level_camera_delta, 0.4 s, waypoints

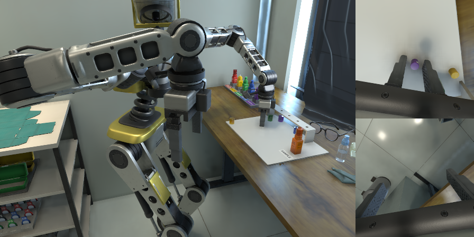R 11 282 471, 0 100 0, 38 0 92, 110. L 368 549 1061, 0 100 0, 30 0 95, 30. Base. Camera 569, -2 44 90, 100 3 0

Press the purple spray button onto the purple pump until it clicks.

R501500500 L500502500500500500470 B500500500
